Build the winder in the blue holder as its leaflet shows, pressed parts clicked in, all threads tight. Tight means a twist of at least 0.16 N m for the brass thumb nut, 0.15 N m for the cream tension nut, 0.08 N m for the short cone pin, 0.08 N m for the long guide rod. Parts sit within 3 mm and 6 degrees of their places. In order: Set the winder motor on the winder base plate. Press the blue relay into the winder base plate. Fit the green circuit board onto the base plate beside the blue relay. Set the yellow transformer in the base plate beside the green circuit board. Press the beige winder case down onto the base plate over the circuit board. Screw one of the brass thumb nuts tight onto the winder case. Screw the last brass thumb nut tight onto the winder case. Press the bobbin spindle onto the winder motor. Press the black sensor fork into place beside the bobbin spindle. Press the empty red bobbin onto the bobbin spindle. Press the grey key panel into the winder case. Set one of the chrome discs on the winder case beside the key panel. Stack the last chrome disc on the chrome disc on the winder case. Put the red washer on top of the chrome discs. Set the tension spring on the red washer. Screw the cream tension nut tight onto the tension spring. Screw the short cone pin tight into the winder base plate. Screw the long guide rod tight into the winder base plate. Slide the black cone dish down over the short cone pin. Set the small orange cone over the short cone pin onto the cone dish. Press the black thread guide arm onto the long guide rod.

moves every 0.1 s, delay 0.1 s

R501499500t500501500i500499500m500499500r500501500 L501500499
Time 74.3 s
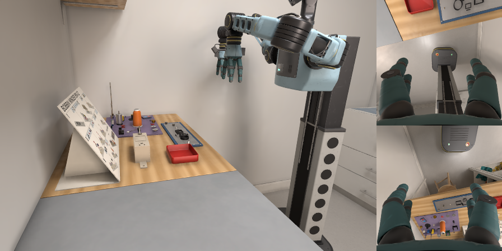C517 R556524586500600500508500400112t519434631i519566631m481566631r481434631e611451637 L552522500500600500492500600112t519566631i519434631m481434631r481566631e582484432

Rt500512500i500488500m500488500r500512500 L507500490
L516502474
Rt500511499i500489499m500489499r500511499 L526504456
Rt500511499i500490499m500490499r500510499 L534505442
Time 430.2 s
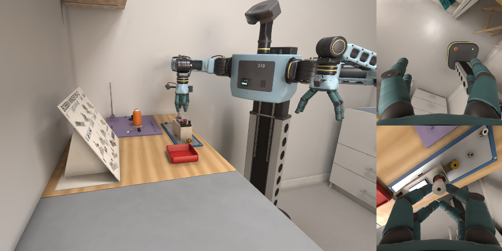C517 R499567544500600500522500598018t518483631i519517630m481506628r481493628e493513621 L622546448500600500429500571112t519566631i519434631m481434631r481566631e693514467

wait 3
R501501501
R501501502501500500500
R501502502
R501502501
R500503501
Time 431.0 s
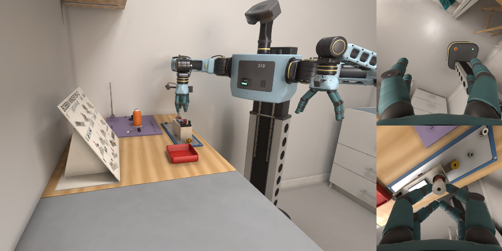C517 R499567544500600500522500598018t518483631i519517630m481506628r481493628e493513621 L622547448500600500429500571112t519566631i519434631m481434631r481566631e693514467

R500503501
R500503501
hold
hold
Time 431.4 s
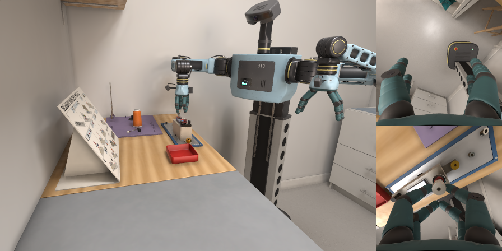C517 R499569544500600501522499598018t518483631i519517630m481506628r481493628e493514620 L622547448500600500429500571112t519566631i519434631m481434631r481566631e693514467

R500500498499521500500t500506498i500491497
R498500495499541500500t500502500i500497499m500499500r500501500
R496500493499559500500t500499500i500501500m500501500r500499500
R494500493500564500500t500501500i500499500m500501500r500499500
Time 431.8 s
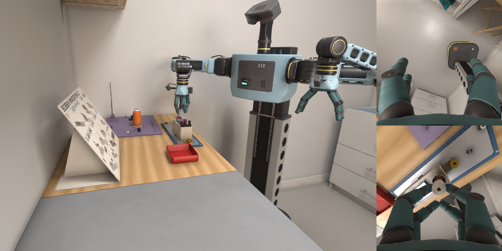C517 R499569544500600500539500592019t518482631i519517630m481506628r481493628e493514620 L623547448500600500429500571112t519566631i519434631m481434631r481566631e693514467

R493500494500566500500t500501500i500499500m500499500r500501500e498499493
R492499495500566500500i500499500m500499500r500501500e498497494
R491499497500566500500e499496497
R490500499500566500500t500502499
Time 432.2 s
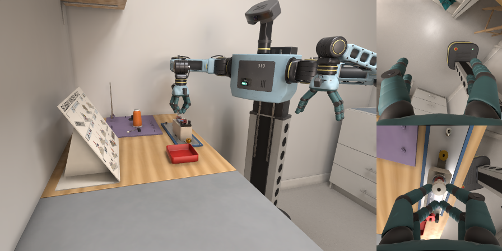C517 R497569541500600500590500543021t518481631i519519631m481507628r481492628e492514618 L622547448500600500429500571112t519566631i519434631m481434631r481566631e693514467

R490500501500566500500
R490500503500566500500i500497499
R491499505500566500500t500503499
R493499505499559500500t500496499i500503499m500507500r500493500
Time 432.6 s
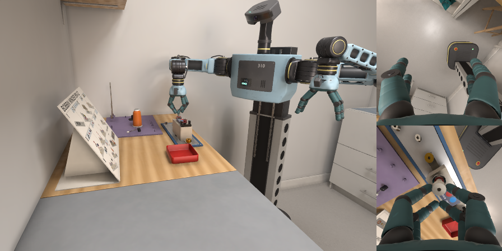C517 R493569541500600500595500470021t518481631i519519631m481507628r481492628e492513618 L622547448500600500429500571112t519566631i519434631m481434631r481566631e693514467

R498499502499521500500t501495499i500505499m500512501r500489501
R504500499500477500500t501495500i500506500m500513502r500488502
R509500497500442500500t500498500i500503500m500510502r500491502e499498495
R512500497500427500500t500500501i500500501e498498495
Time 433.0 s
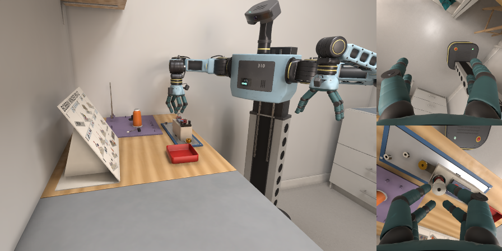C517 R492569542500600500579500438030t519477630i519523630m481516629r481483629e492514619 L622546449500600500429500571112t519566631i519434631m481434631r481566631e693514467

R513499499500423500500r500497501e499497498
R513499502500422501500m500502501
R512499505500422501500
R510500507500422500500r500499500
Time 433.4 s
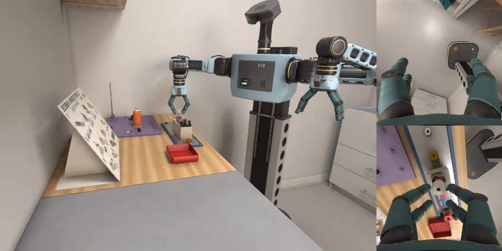C517 R496569541500600500599500517030t519477631i519523631m481522631r481478631e491513617 L622547448500600500429500571112t519566631i519434631m481434631r481566631e693514467

R508500510500422500500
R507500511500422500500
R505500512499422500500
R502500513500422500500
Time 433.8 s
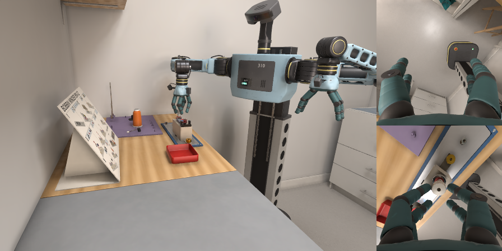C517 R499569543500600500549500587030t519477631i519523631m481523631r481478631e492514620 L622547448500600500429500571112t519566631i519434631m481434631r481566631e693514467

R499500513500422500500
R497499513500422500500
R495499511500422500500e505497511 Le500501500
R492500510500422500500
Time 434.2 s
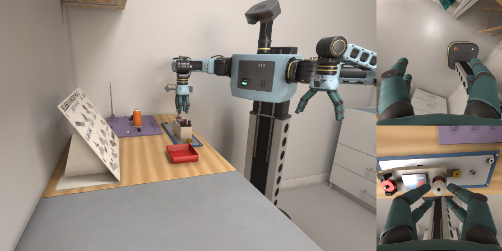C517 R499569547500600500463500593030t519477631i519523631m481523631r481477631e494515624 L623546448500600500429500571112t519566631i519434631m481434631r481566631e693514467

R490500507500422500500
R489500505500422500500
R488499503500422500500
R489499500499422500500
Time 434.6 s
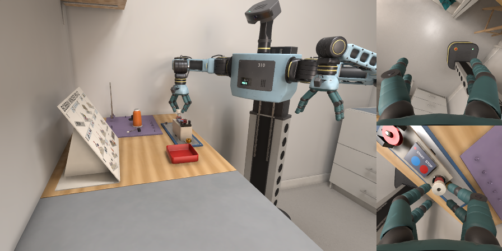C517 R496569550500600500405500531030t519477631i519523631m481523631r481477631e496514626 L623547448500600500429500571112t519566631i519434631m481434631r481566631e693514467

R489500497499422501500
R490500495499422501500
R492500493500422501500
R494499492500430500500t500505500i500495500m500495500r500504500
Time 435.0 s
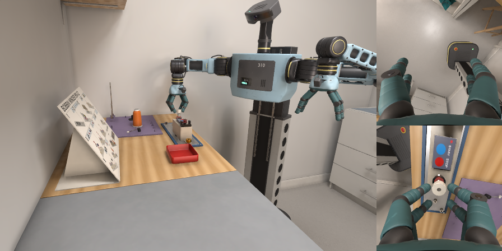C517 R492569549500600499416500446030t519477631i519523631m481523631r481477631e496514626 L622546448500600500429500571112t519566631i519434631m481434631r481566631e693514467

R498499497500471500500
R502500503500518500500t500505500i500495500m500495500r500504500
R506500508500556500500t500503499i500495499m500495499r500504499
R509500509500572500500t500509497i500487495m500487495r500513496
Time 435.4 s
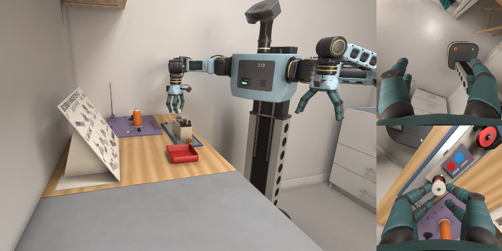C517 R491569548500600500448500414022t519481631i519519631m481518631r481481631e495515624 L622547448500600500429500571112t519566631i519434631m481434631r481566631e693514467

R511499507500577500500t500515494i500478490m500479490r500520491
R512499505500578500500m500483492
R513499502500578500500t500513495i500480492m500491496r500509496
R513499500500578500500t500511496i500483494m500496499r500504499
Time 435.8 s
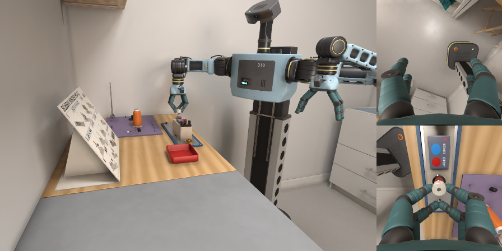C517 R494569550500600500402500480018t519483631i519517631m481505626r481493626e496515626 L622546448500600500429500571112t519566631i519434631m481434631r481566631e693514467

R512499497500578499500t500510497i500485495m500498500r500502500
R511499495500579499500t500508497i500487495m500499500r500501500
R509499493500579499500t500507498i500488496m500500501r500500501
R507499491500578500500t500506499i500490497m500502501r500498501
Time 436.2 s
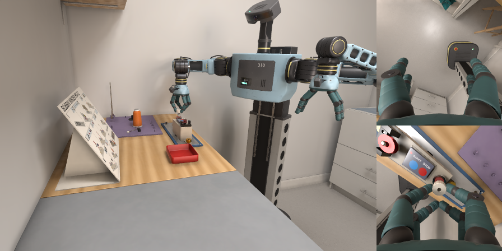C517 R498569549500600500423500563019t519483631i519518631m481506627r481493627e495516625 L622546448500600500429500571112t519566631i519434631m481434631r481566631e693514467

R505499490500578500500t500505499i500492497m500503501r500497501
R503499489500578500500t500505499i500493498m500504501r500496501
R500499489500578500500t500504499i500495499m500505502r500495502
R497499489500578500500t500503499i500496499m500505502r500495502
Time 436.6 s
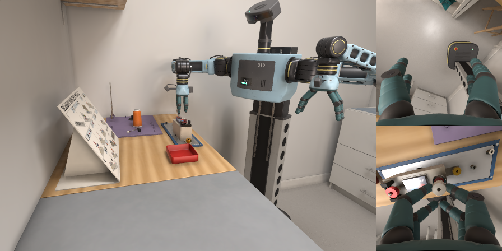C517 R499569545500600500500500600020t519482631i519518631m481509628r481490628e493517622 L622547448500600500429500571112t519566631i519434631m481434631r481566631e693514467

R495499490500578500500i500496499
R493500492500578500500t500502499i500496499m500503501r500497501
R491500494500578500500i500497499
R490499496500578500500t500503499i500496499r500499500
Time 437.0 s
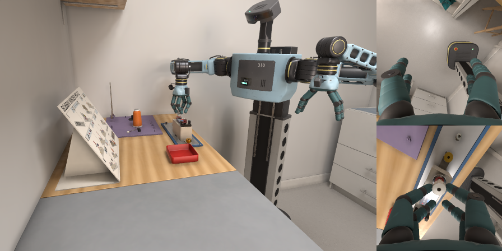C517 R498569542500600500577500563021t518482631i519518631m481513630r481485630e492518618 L622546448500600500429500571112t519566631i519434631m481434631r481566631e693514467

R489499499500579500500t500505499i500493498m500497499r500503499
R489499501500578500500t500507498i500490497m500494498r500506498
R489499504500578500500i500489497r500506498
R490499506500574500500i500491497m500497499r500503499
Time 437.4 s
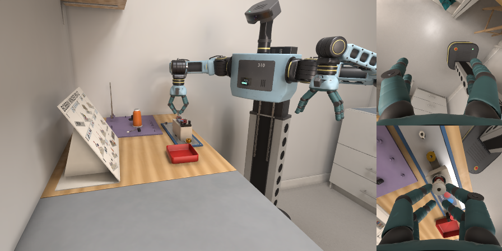C517 R494569541500600500598500480020t518482631i519518631m481512630r481487630e492519618 L622547448500600500429500571112t519566631i519434631m481434631r481566631e693514467

R493499505500554500500t500505498i500493497m500501500r500499500
R497499504500530500500t500504499i500495498m500503501r500497501
Rt500503499i500495498m500504501r500496501e499488501
R500499501i499496498m500504501r500496501
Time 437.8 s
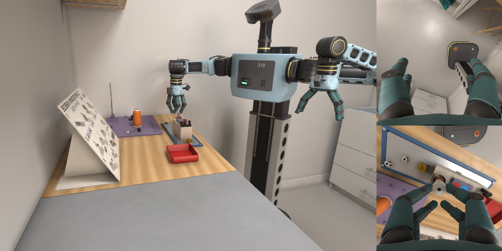C517 R491569542500600500564500423020t518482631i519518631m481510629r481489629e492519619 L622546448500600500429500571112t519566631i519434631m481434631r481566631e693514467

Ri499495498m500502500r500498500
Rt500505499i499492498m500498500r500502500
Rt500508498i499488496m500494498r500506498
Rt500509497i499486495m500492497r500508497
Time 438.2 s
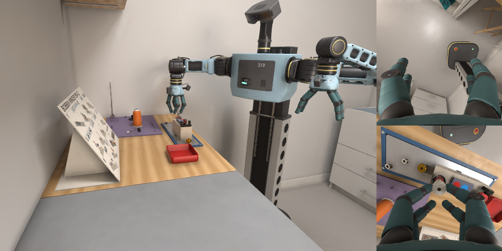C517 R491569542500600500562500422020t518482631i519518631m481513630r481486630e492516619 L622547448500600500429500571112t519566631i519434631m481434631r481566631e693514467

R502499499500487500500t500504499i500493498m500498499r500502499
R505499496500464500500t500499500i500501500m500504501r500496501
R509499495500441500500t500497500i500503500m500508502r500492502
R511499496500428500500t500495500i500505500m500509502r500491502
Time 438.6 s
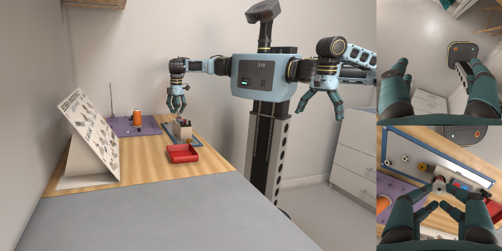C517 R491569542500600500572500431020t518482631i519518631m481508628r481490628e492516619 L622546448500600500429500571112t519566631i519434631m481434631r481566631e693514467

R513499498500423500500
R513500501500422500500i500502500
R512500503500422500500m500505501r500496501
R511500506500422500500m500505501r500496501e501498502
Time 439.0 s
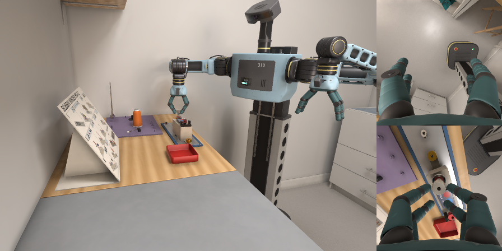C517 R495569541500600500600500507029t518477631i519522631m481517630r481482630e491517617 L622547448500600500429500571112t519566631i519434631m481434631r481566631e693514467

R510499508500422500500m500505501e501495506
R508499510500422500500
R506500512499422500500r500498500
R503500513500422500500
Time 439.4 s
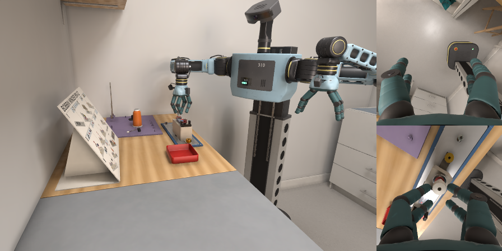C517 R498569543500600500558500581029t518477631i519522631m481521631r481479631e492516619 L622547448500600500429500571112t519566631i519434631m481434631r481566631e693514467

R501500513500422500500m500501500
R498499513500422500500
R496499512500423500500
R493499511500422500500
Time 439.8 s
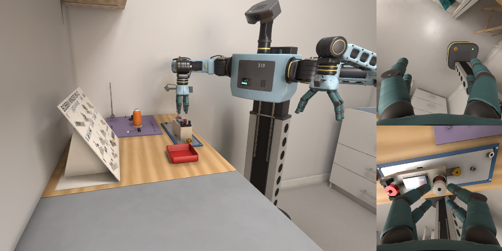C517 R499569546500600500474500596029t518477631i519522631m481523631r481477631e494516623 L622546448500600500429500571112t519566631i519434631m481434631r481566631e693514467

R491500509500422500500
R490500507500422500500
R489500504500422500500
R488500501500422500500e499498501
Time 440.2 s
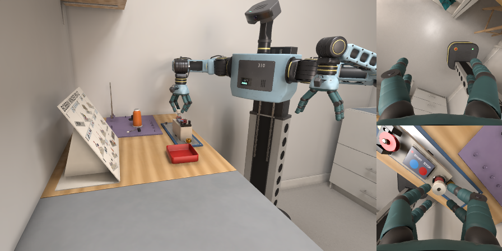C517 R497569549500600500409500541029t518477631i519522631m481523631r481477631e496516626 L623546448500600500429500571112t519566631i519434631m481434631r481566631e693514467

R489500498500422500500e498497497
R489500496500422500500
R491499494500422500500
R492499492500422500500
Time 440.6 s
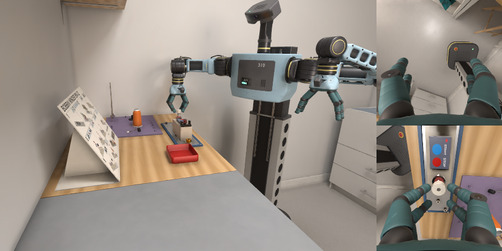C517 R493569549500600500410500456029t518477631i519522631m481523631r481477631e495515626 L622546448500600500429500571112t519566631i519434631m481434631r481566631e693514467

R496499494500448500500t500506500i500495500m500495500r500504500
R500500500500495500500
R505500506500540500500i500495500m500495500r500504500
R508500509500567501500t500503499i500497499m500497499
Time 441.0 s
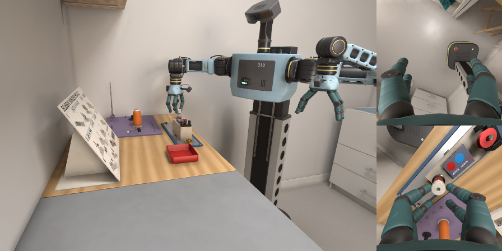C517 R491569547500600500454501411023t518480632i519519631m481520631r481480631e494516623 L622547448500600500429500571112t519566631i519434631m481434631r481566631e693514467

R510499508500576501500t500508497i500489496m500490496r500510497
R511499506500578500500t500512495i500482492m500484493r500516493
R512499504500578500500r500515494
R512499501500578500500t500512496i500482493m500490497
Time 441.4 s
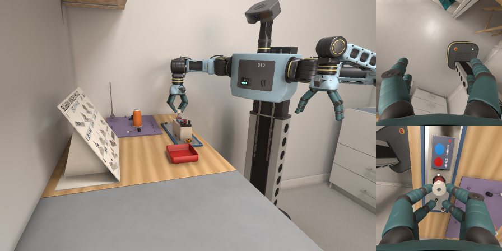C517 R493569549500600500405500470019t518482631i519517631m481511628r481488628e495516626 L622546448500600500429500571112t519566631i519434631m481434631r481566631e693514467

R512499498500578500500t500511496i500484494m500497499r500503499e498498498
R512499496500578500500t500510497i500486495m500498500r500501500e496498495
R510499494499578500500t500509498i500487496m500500501r500500501e496497493
R509499492500578500500t500507498i500489496m500502501r500499501
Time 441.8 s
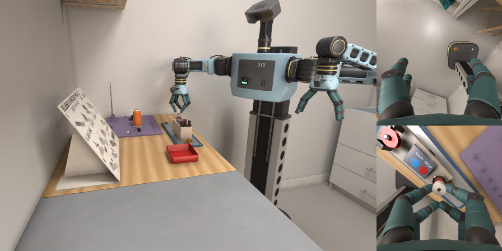C517 R497569549500600500416500555018t518483631i519517631m481506627r481493627e495516625 L622546448500600500429500571112t519566631i519434631m481434631r481566631e693513467

R506499490500578500500t500506498i500491497m500503501r500497501
R504499489500579500500t501505499i500493498m500505502r500496502
R501499489500579500500t501503499i500494498m500506502r500494502
R499499489500578500500i500495499m500506502r500494502
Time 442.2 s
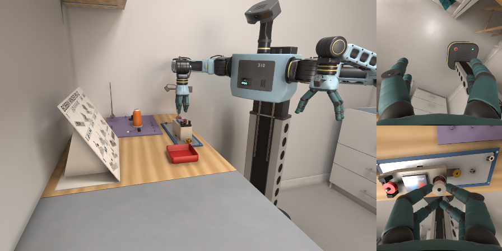C517 R499569546500600500489500599019t518483631i519518631m481509628r481490628e493516622 L622546448500600500429500571112t519566631i519434631m481434631r481566631e693514467

R496499490500578500500t500502499i500496499
R494499491500578501500m500503501r500497501
R492500493500578501500t500504499i500493498m500499500r500501500e497499492
R490500494500578501500t500506498i500490496m500496498r500504498e497497494
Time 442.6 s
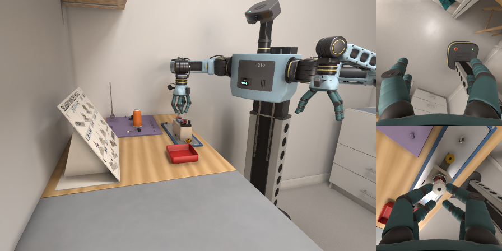C517 R498569542500600500570500571020t519482631i519518631m481514630r481485630e492517618 L622546448500600500429500571112t519566631i519434631m481434631r481566631e693514467

R489499497500578500500t500507498i500489496m500494498r500506498
R489499499500578500500i500490497m500496499
R489499502500578500500r500502499
R489499505500578500500t500506498i500491497m500501500r500499500
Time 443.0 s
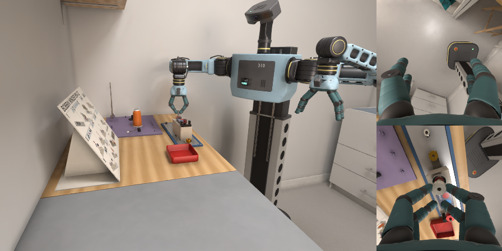C517 R494569541500600500600500491019t519482631i519518631m481510628r481489629e491516617 L622546449500600500429500571112t519566631i519434631m481434631r481566631e693514467

R492499505500565500500t500505499i500493498m500503501r500497501
R495499504500542500500t500504499i500495498m500504501r500496501
Rt500503499r500496501
hold
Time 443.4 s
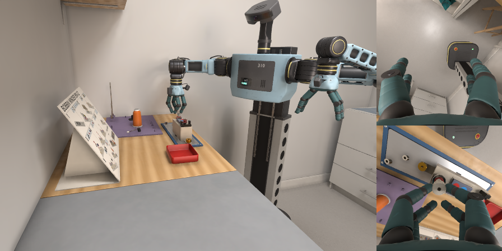C517 R491569542500600500566500425019t519482631i519518631m481512629r481488629e492516619 L622546449500600500429500571112t519566631i519434631m481434631r481566631e693514467

Rt500505498i500494498r500500501
Rt500507498i500490497m500497499r500504499
R501499500500496501500t500506498i500492497m500496498
R504499498500475501500t500502499i500497499m500499499r500500499
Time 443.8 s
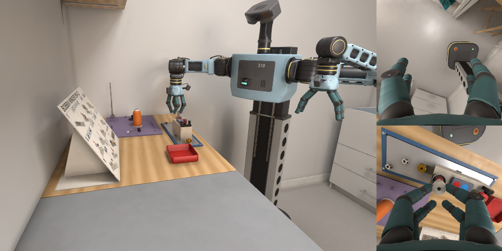C517 R491569542500600500562500422019t519482631i519518631m481513629r481486630e492516619 L622546448500600500429500571112t519566631i519434631m481434631r481566631e693514466

R507499496499451501500t500498500i500501500m500503501r500496501
R510499495500432500500t500496500i500504500m500506501r500493501e498499495
R512500497500425500500t500495500i500505500m500507501e498497496
R513500500500423500500t500497500
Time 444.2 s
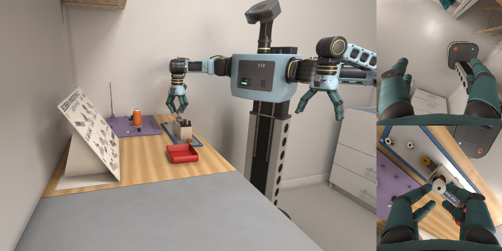C517 R493568541500600500593500464025t519479631i519520631m481514629r481484629e492517618 L622546448500600500429500571112t519566631i519434631m481434631r481566631e693514467

R513500503500422500500i500502500m500505501r500497500
R512499505500422500500m500504501r500497501
R511500507500422501500m500504501r500497501
R509500509500422501500m500503501r500497501
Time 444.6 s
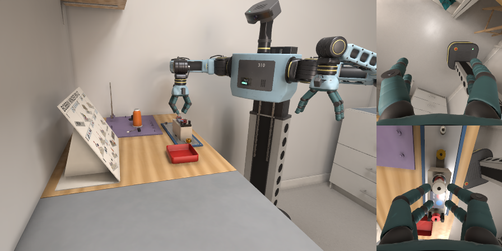C517 R497569541500600500587500549029t519477631i519523631m481520630r481480630e492516618 L623547448500600500429500571112t519566631i519434631m481434631r481566631e693514467

R507500511500422500500
R504499513501422500500
R502500513501422500500
R499500513500422500500
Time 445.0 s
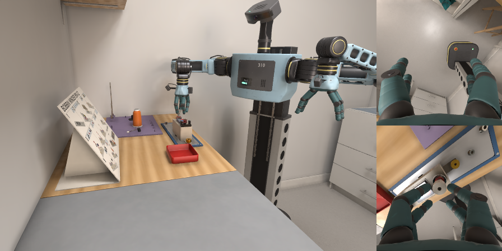C517 R499569544500600500518500598029t519477631i519523631m481522631r481478631e493516620 L623547448500600500429500571112t519566631i519434631m481434631r481566631e693514467

R497500512500422500500m500501500
R494499511500422500500
R492499510500422500500e504496510
R490499508500422500500e503496508
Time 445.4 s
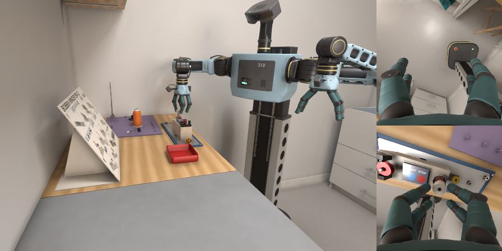C517 R498569548500600500435500576029t519477631i519523631m481523631r481478631e495516624 L623547448500600500429500571112t519566631i519434631m481434631r481566631e693514467

R489500505500422501500e502496505
R489500503500422501500
R489500500500422501500
R489499497500422500500
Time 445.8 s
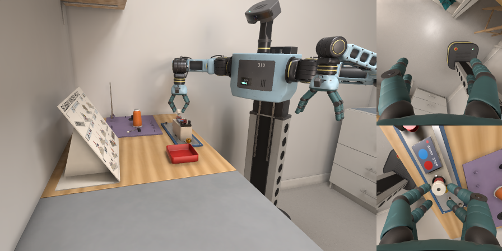C517 R495569550499600500400499498029t519477631i519523631m481523631r481478631e496515626 L622547448500600500429500571112t519566631i519434631m481434631r481566631e693514467

R490499495500422500500
R491499493500422500500
R494500492500430501500t500505500i500495500m500496500r500504500
R498500497500471501500
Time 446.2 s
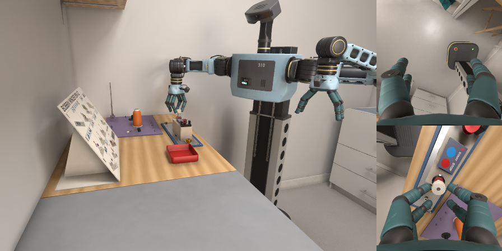C517 R491569548500600500438500422029t519477631i519523631m481523631r481478631e495516625 L622547448500600500429500571112t519566631i519434631m481434631r481566631e693514467

R502500503500518500500t500505500i500495500m500496500r500504500
R506499508500556500500t500503499i500497499m500497499r500503499
R509500509500573500500t500510496i500486494m500486495r500514495
R511500507500577500500t500517492i500475488m500476489r500524489
